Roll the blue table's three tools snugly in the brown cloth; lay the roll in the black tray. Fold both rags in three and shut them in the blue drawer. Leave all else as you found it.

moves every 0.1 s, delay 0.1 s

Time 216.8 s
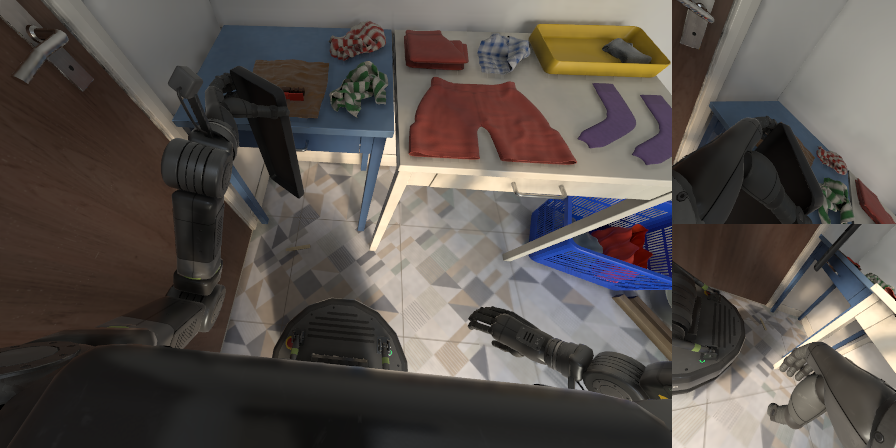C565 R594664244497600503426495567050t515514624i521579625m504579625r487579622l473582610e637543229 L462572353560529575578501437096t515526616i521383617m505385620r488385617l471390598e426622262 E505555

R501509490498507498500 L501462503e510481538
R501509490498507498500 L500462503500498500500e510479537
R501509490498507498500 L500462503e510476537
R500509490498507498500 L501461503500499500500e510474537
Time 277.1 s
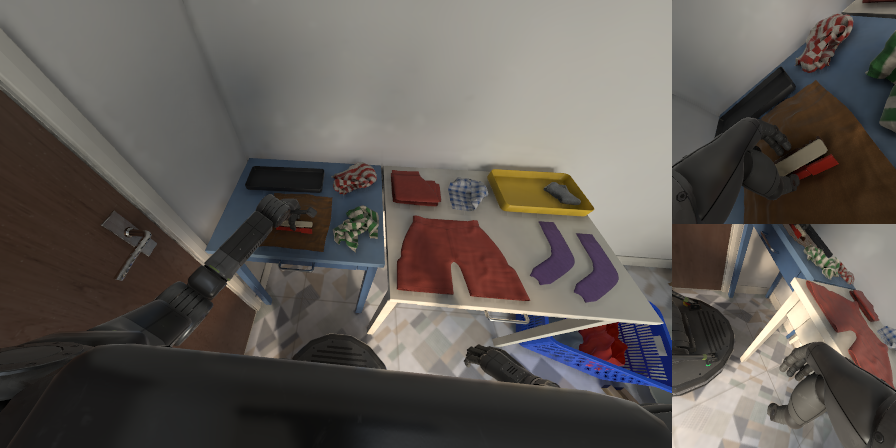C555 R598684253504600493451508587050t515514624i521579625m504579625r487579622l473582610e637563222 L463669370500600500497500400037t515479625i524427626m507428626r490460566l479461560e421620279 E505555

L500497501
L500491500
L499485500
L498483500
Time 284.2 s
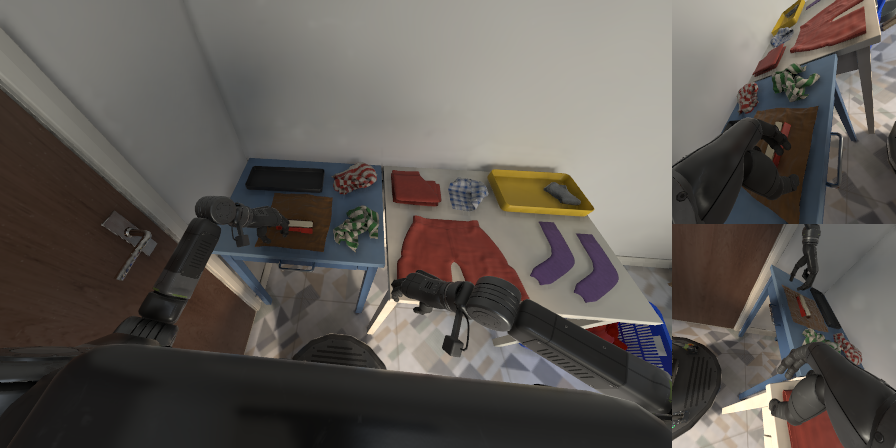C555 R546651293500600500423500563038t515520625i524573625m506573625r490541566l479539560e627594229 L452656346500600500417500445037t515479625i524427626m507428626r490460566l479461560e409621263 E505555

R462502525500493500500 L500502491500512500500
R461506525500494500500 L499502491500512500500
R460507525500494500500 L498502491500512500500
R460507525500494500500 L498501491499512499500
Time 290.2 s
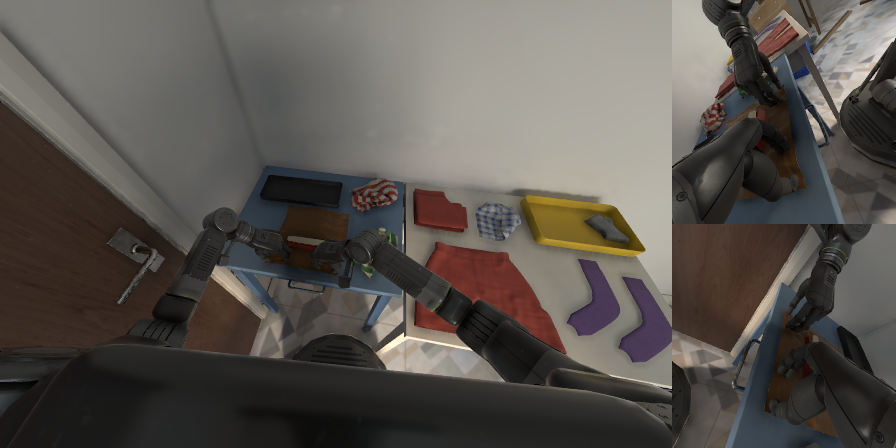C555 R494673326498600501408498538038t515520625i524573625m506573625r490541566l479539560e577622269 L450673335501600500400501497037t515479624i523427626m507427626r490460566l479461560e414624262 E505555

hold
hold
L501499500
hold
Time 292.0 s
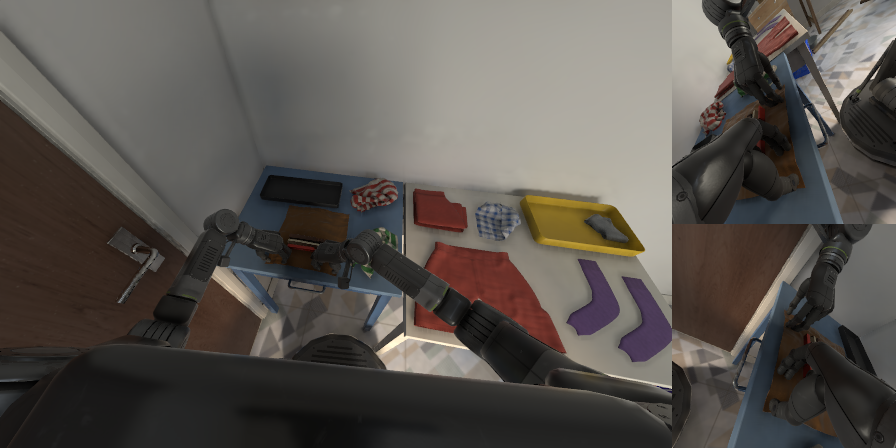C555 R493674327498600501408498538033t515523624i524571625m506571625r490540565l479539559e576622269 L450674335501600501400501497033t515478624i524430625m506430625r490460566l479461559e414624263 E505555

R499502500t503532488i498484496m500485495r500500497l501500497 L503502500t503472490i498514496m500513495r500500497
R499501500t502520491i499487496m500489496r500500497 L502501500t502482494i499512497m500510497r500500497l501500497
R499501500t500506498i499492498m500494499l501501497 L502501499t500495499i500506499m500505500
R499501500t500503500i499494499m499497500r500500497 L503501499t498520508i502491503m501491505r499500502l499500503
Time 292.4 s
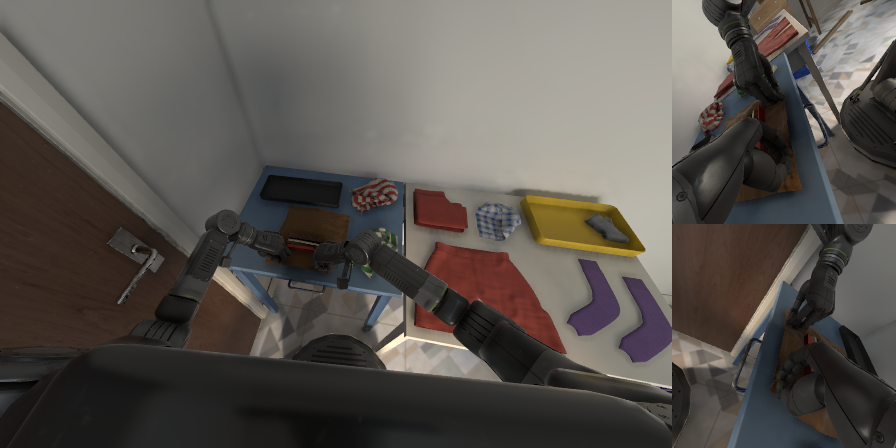C555 R492675326498600501408498538000t517547618i523560623m506558621r490540562l479539556e576622269 L451675335502600500400502497000t517452617i522443622m506444620r491460562l480461556e415624262 E505555

R499502500t500501501m499497500l500500498 L503502499t498517507i501492503m501492505r499500505
R499502501t499501501i500495500m500497500r500501497l500500498 L503502499i502491504r500499503
R499502501l500501498 L502503499t499506502i501496502m500499501r500500502
R499503501i500496500r500501498 L503503500t499501501m499500500
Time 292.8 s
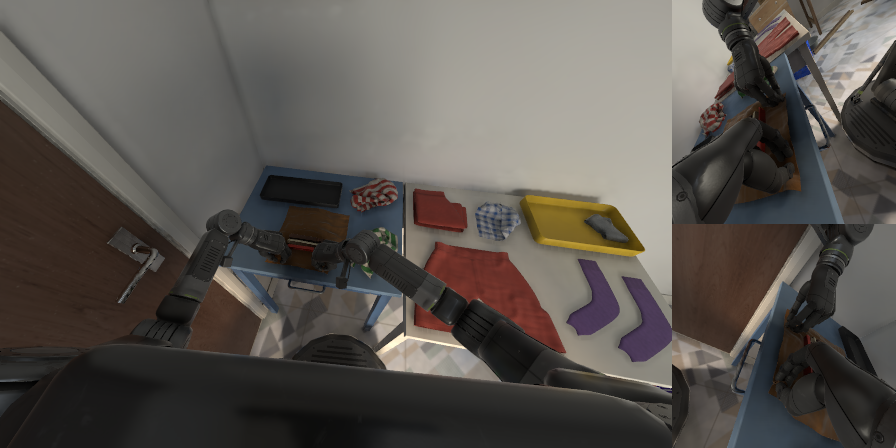C555 R491675327498600501408497538000t516544620i523557623m506557623r490541558l479540553e575622270 L452675335502600501400502497008t516463623i523441624m507439625r490459565l478461559e415624263 E505555

R499503500t501507498i500495499m500496499r500501499l500501499 Lt500493499i500500499m500504499r500500498l501499499
R499503500t502518492i499490496m499491496r500502499l500501499 L503503499t501482494i499506498m500509497r500500497l501499497
R499503500t503524488i498488495m499488495 L503503499t503472486i498512495m499514493r500500497
R499503500t503525487i497488495m499488494 L503502499t503476487i498513496m499512494r500500497l500500498
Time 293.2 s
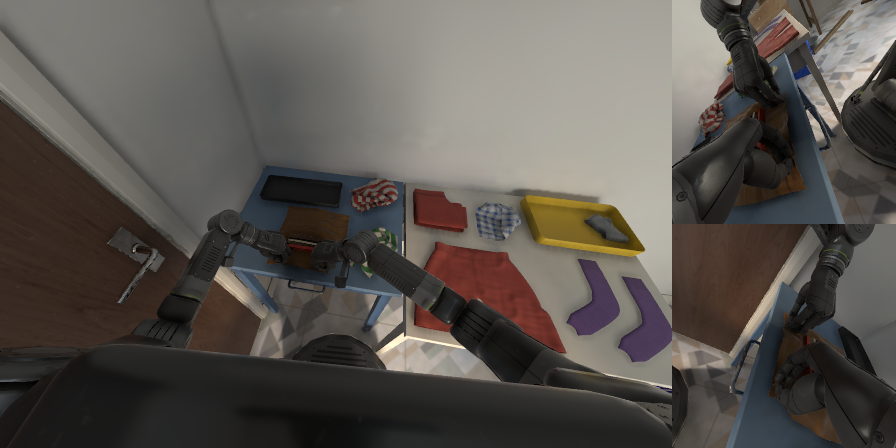C555 R491675327498600501408497538000t516543621i523555623m505554622r490543557l478541552e574622270 L453675335502600500400502497000t516453620i523444623m506445623r490460564l479460557e415624263 E505555

R498502500i497488495r499500499 Li498512496r500500497l500500498
Rt504525487i498487495 L503502500r500500497l501499498
R499502501m501489495 L503502500t504480489i498512495m500509496r500500497l501499498
R501500500500500500500t504526487i498486495 L500499500t499507505i501499502m501498504r500500506l500501505
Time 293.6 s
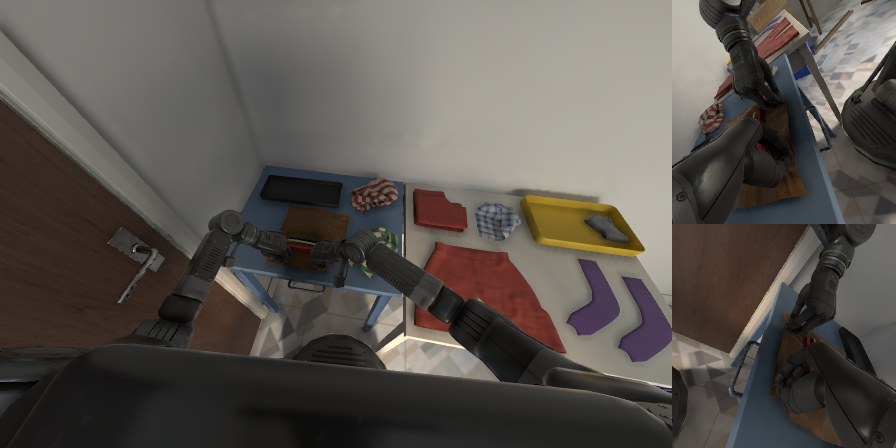C555 R490675328498600501408497538000t516544621i523555624m504552622r490543556l478541551e573622270 L454675335502600501400502497000t516450619i523445623m506448621r490460560l479460554e415625263 E505555

Rt503526486i497486494m501489494 Lm500499504
Rt503527486i496485494m500488494 Lt499504503i501501501m500501502
Rt502527485 Lt499500501i500504500m500504500
Rt501528485i495484493m496487493 Lt499498501i500504500m500505500
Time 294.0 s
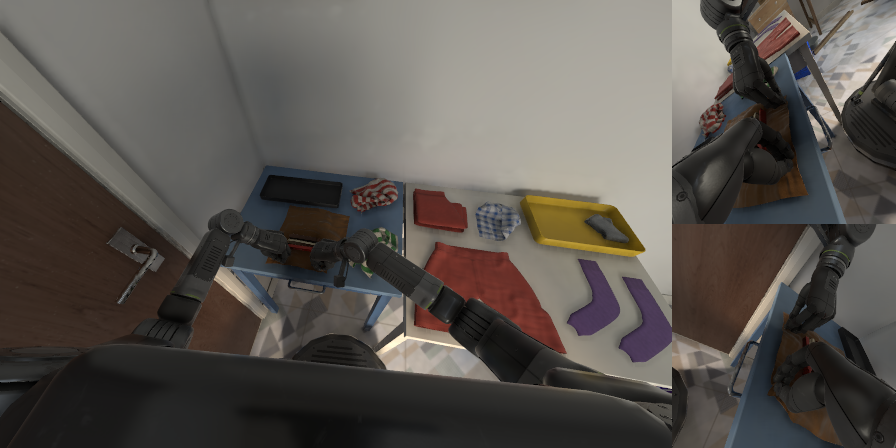C555 R490675328497600501408497538000t518544622i524555625m509553623r489543556l478541551e574622270 L453674335502600500400502497000t516456624i524445625m506448625r490460566l479461560e415624263 E505555

Li500505500m500505500
Lt499497500i500505500
Ri497482492 Lt499496499i499506499
Rm497486493 Lt500483494i497508497m499508496r500500499l500500499
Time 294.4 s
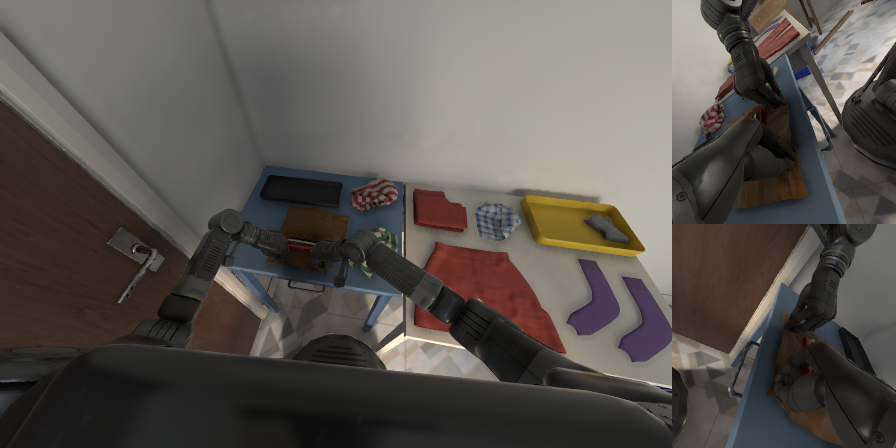C555 R490675328497600501408497538000t518544622i522556625m508553623r490543556l478541551e573622270 L453674335502600501400502497000t516457626i525448626m507450626r490460566l479461560e415625263 E505555

Lt502469487i495513494m498514492r500500497l501500497
Lt504460478i494518490m497518488
Lr500500497l501499497
Rm502491494 L500502500r500500497
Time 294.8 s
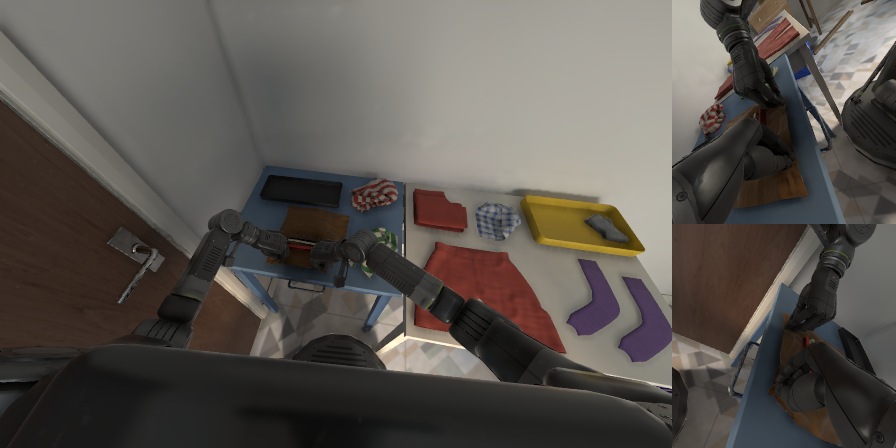C555 R490675328497600501408497538000t516544622i520556625m503549622r489543556l478541551e574622270 L453674335502600501400502497000t516452624i524449626m506453625r490460563l479461557e415625263 E505555

Lt504465480i494518491r500500497l500500498
Lr500500497l500500498
L500498499500500500500r500500497l500500498
L500493499500500499500
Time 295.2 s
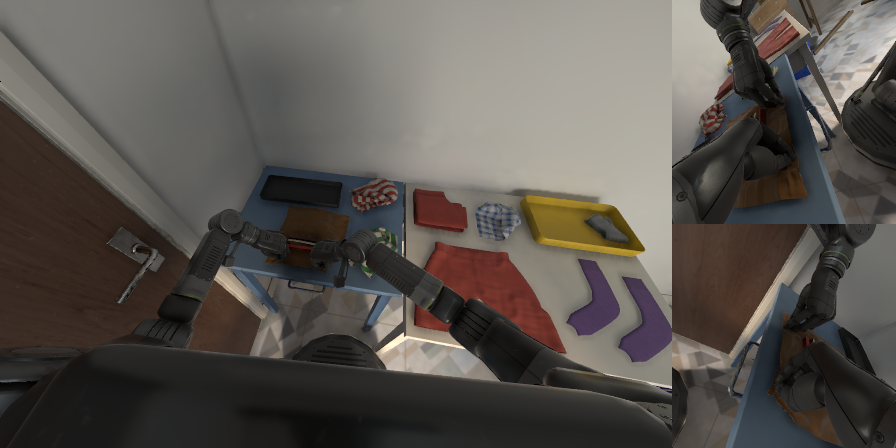C555 R490675328497600501408497538000t516545622i520556625m502548622r489543556l478541551e574622270 L453674335502600500400502497000t516451624i525449625m506453625r490460560l479460554e415625263 E505555

L499492500t503476488i496511495m499508494r499500500
L499494500500500499500t500504499i500492501m501487500r500500502l500500503
L499498500t500526501i501478500m501472501r500499505l500501503
L499498499t499535501i499477499m501469502
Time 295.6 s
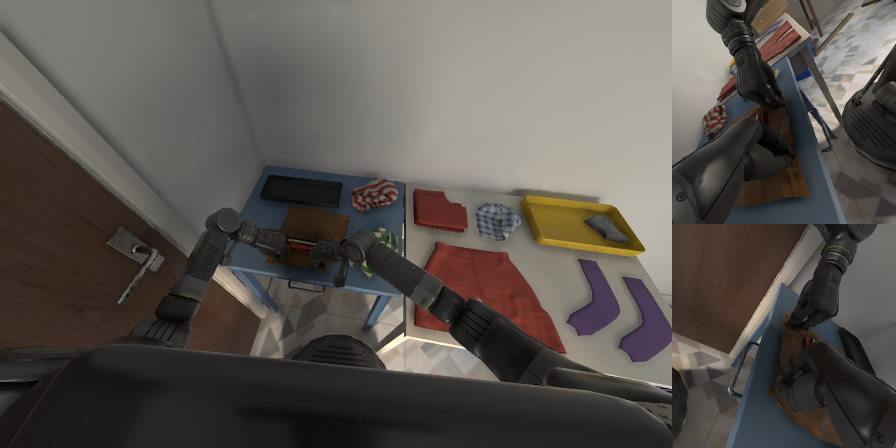C555 R490675328497600501408497538000t516545622i520556625m502548622r489543556l478541551e574622270 L453672335503600500400504497000t517451623i525443626m506447624r490460560l479460555e415624262 E505555

L498498499t498530501i499482499m500480500r500500504l500500502
Li499491499m499492499l500500502
L498499500r500500502
Ll501500502
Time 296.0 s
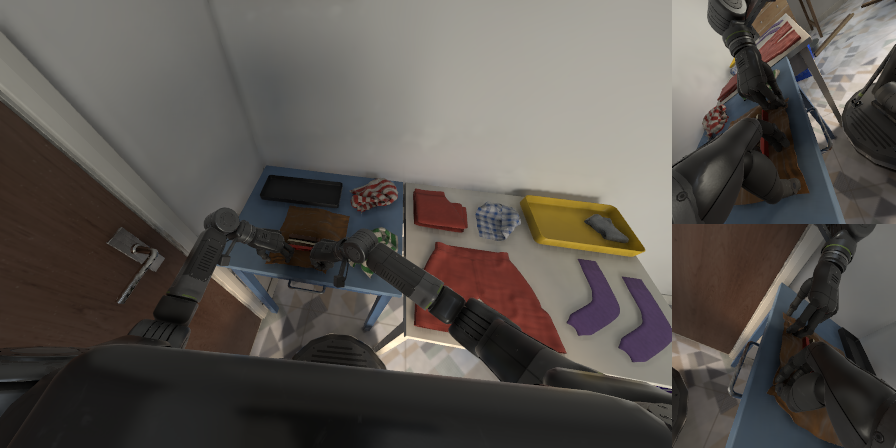C555 R490675328497600501408497538000t516545622i520556625m502548622r489543556l478541551e574622270 L452672335504600500400504497050t515485625i524421625m506420625r490460565l478461558e414624262 E505555

L499499500
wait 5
L501501500
L501503500
L501505500
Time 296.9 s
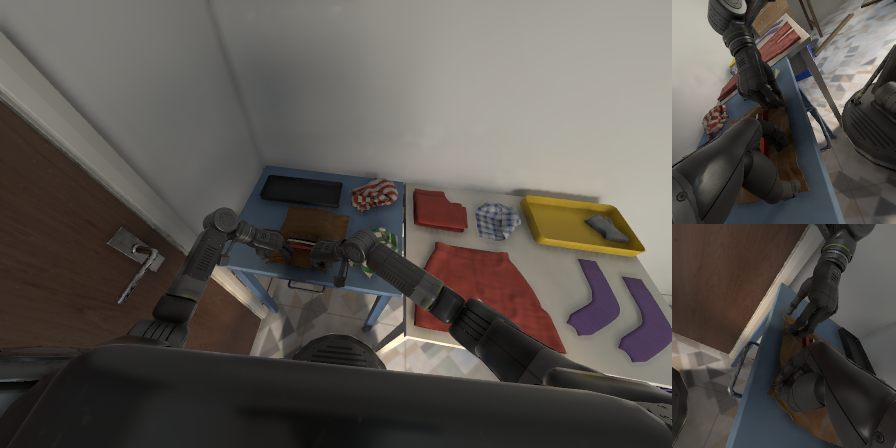C555 R490675328497600501408497538000t516545622i520556625m502548622r489543556l478541551e574622270 L451672335504600500400504497052t515487625i524420625m506420625r490459566l479461559e414624262 E505555

L501505500
L501504500
hold
hold
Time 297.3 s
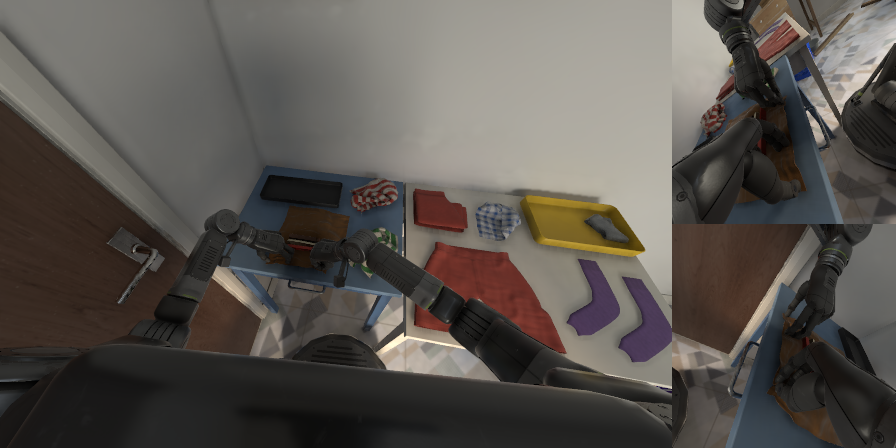C555 R490675328497600501408497538000t516545622i520556625m502548622r489543556l478541551e574622270 L452674335503600500400503497052t515487625i524420625m506420625r490459566l479461559e414624262 E505555

hold
L500502500
L500503499
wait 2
L501503500
hold
Lt500501499
L500504499
hold
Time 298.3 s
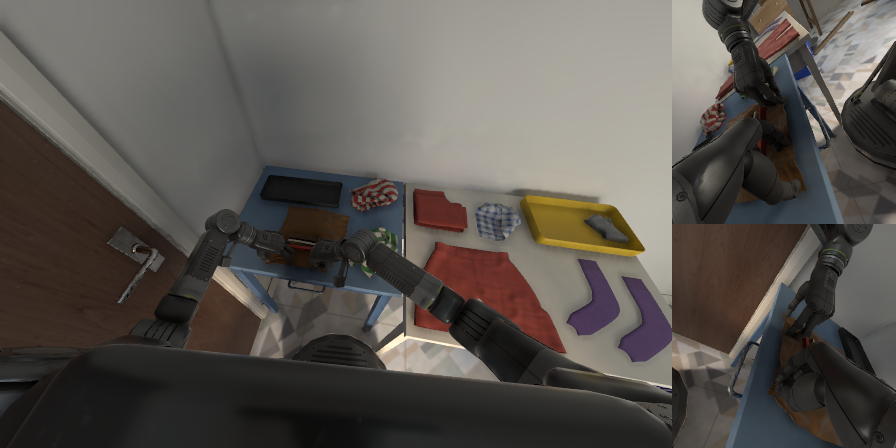C555 R490675328497600501408497538000t516545622i520556625m502548622r489543556l478541551e574622270 L451674335503600501400503497052t515487624i524420625m506420625r490459566l479461559e414624263 E505555

L501503499t500498500i500501500m500501500
Lt500491500i499504500m500504499r500500499l500500499
L502503499t501481498i499509499m500508498r500500497l500500498
L503503499t502470494i499514498m500513497l500500497
L504503499t503468491i499516497m500515496r500500497
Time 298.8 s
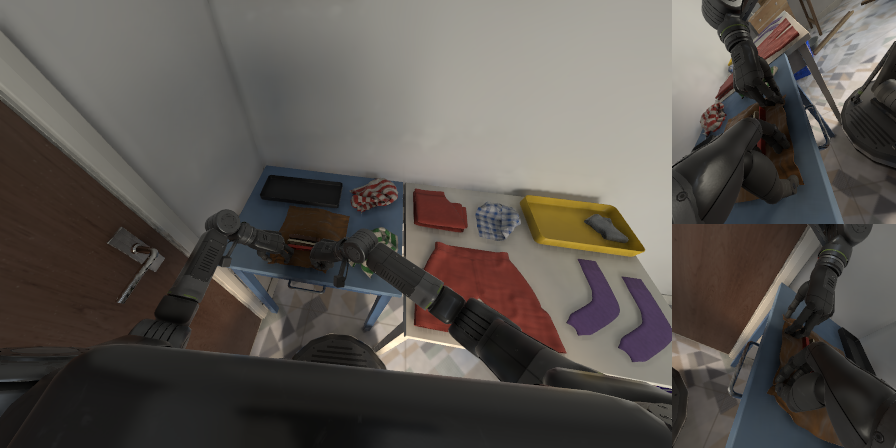C555 R490675328497600501408497538000t516545622i520556625m502548622r489543556l478541551e574622270 L452675335503600501400503497034t515475623i523427624m506426624r490459564l479461558e414624263 E505555

L504502500t502481495i499512498m500512498r500500497l501499498
L502502500t500498501i500506499m500505500l501499498
L502503500t499508505i500503501m500501502r500500497l501499498
Lt499509504i500501501m500499502
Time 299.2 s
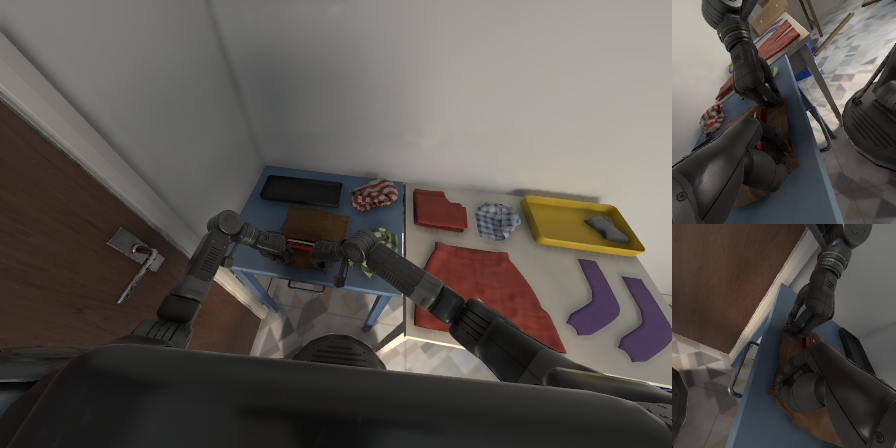C555 R490675328497600501408497538000t516545622i520556625m502548622r489543556l478541551e573622270 L453675335504600500400504497001t517454618i523438623m506439622r491459561l479460555e415624263 E505555

L502503499t499510504i500498502m500497502r500500501l500500501
Lt499513503i501494502m500495502r500501503l500501503
L502503499t499514503i501493502m500494502r499500506l500502503
L502504499i501495502m500498501l500501503
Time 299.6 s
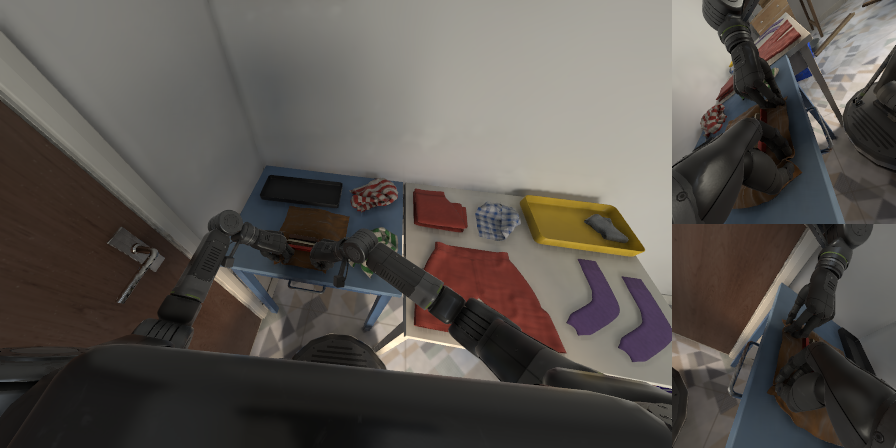C555 R490675328497600501408497538000t516545622i520556625m502548622r489543556l478541551e573622270 L453675335504600501400504497013t516464622i523437624m506435624r491460562l479460556e415625263 E505555

L503504499t499511503i501496502m500499501r500500502
Lt499505502i500498501r500500501l500500502
L502504499t500496500i500502500m500503499r500500499l500499500
L502504499t501486496i499507498m500508497r500500497l500499498
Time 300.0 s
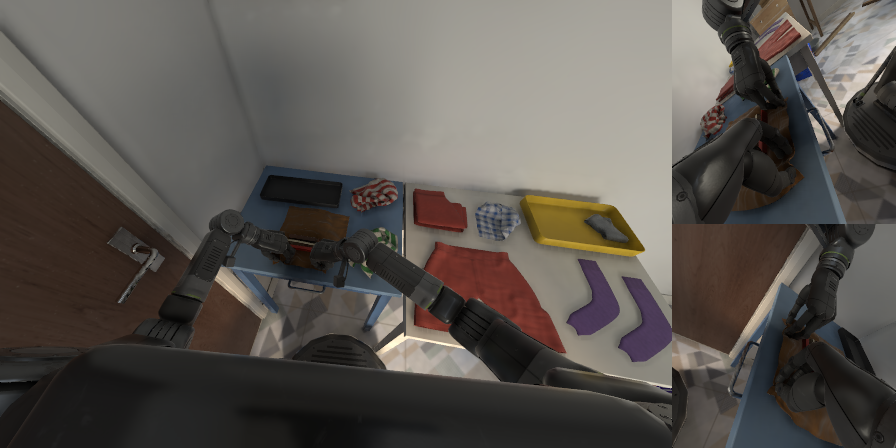C555 R490675328497600501408497538000t516545622i520556625m502548622r489543556l478541551e573622270 L454675335504600501400504497020t516469623i523435625m506434625r490460566l479461559e416625263 E505555

L503504499t502477492i499512496m500512495
Lt503473488i498514495m499513495r500500497l501499498
L502502499i498511496m499510496r500500497l501499498
L502503499t502480490i498512496m500509497l501499498
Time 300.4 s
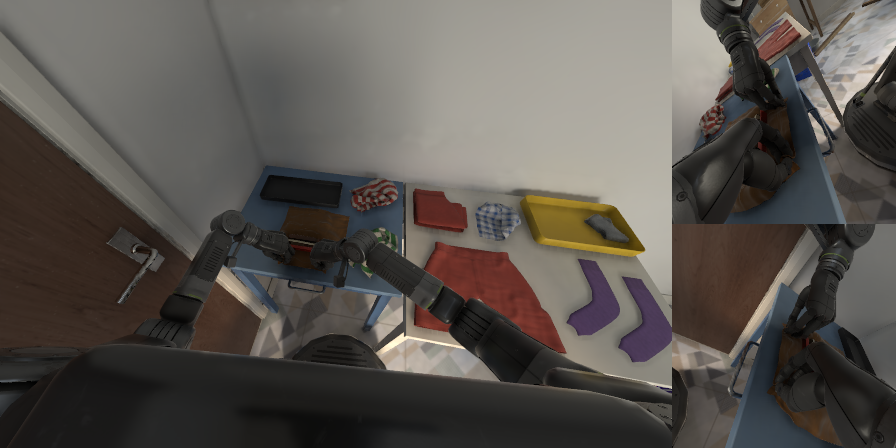C555 R490675328497600501408497538000t516545622i520556625m502548622r489543556l478541551e573622270 L455675335504600500400504497000t517455620i523442623m506444622r490460562l479460556e416625263 E505555

L503503499t502479489i498513495m500509496r500500497l500500498
L503503499i498514495l500500498
L504504499t502478489i498515495m499510496r500499497l500500498
Lm499510495l500499498
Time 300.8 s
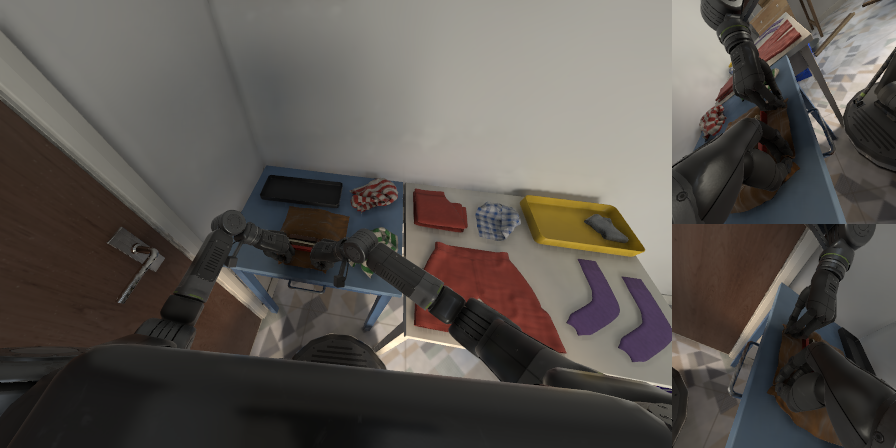C555 R490675328497600501408497538000t516545622i520556625m502548622r489543556l478541551e574622270 L456675335504600501400504497000t517455620i523442624m506445622r490460559l479459553e416625263 E505555

L504504499t503476488i498515494m500511495l500499498
Li498515494r500499499
L503503499i497516494
Lt502475487m499511494r499499499
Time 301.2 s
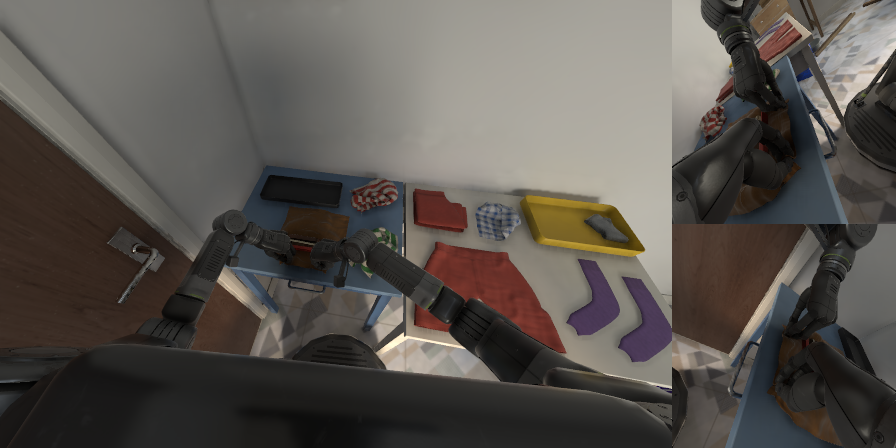C555 R490675328497600501408497538000t516545622i520556625m503548622r489543556l478541551e574622270 L457675335504600501400504497000t518455621i524442624m507446623r490459557l478458551e417625263 E505555

L501504498m498512494r499499499
Li497517493
Lt502474486
L501504499r500499500
hold
